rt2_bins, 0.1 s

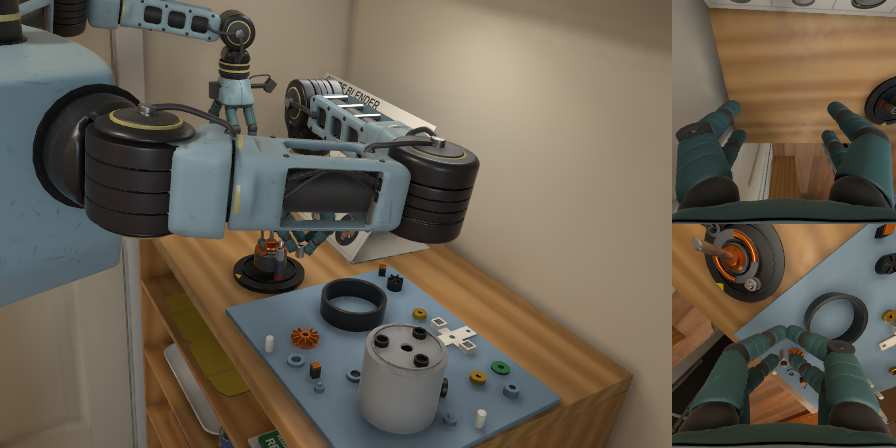R 433 -113 128, -1 -1 -100, 60 -80 0, 0, tips 18 -4 131, 19 9 130, -19 13 131, -19 -13 131. L 584 233 160, 0 0 -100, -31 -95 0, 91, tips 18 53 131, 19 -54 131, -19 -53 131, -19 53 131. Base. Camera -208 -672 577, 71 55 -44, 65 -75 10

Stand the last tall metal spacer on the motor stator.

0 135 144 132 128 129 127 255 128 128 128 128 128 128 128 128 128 128 128 128 128 128 128 128 128 128 47 128 128 128 128 128 128 128 128 128 128 128 128 128 128 128
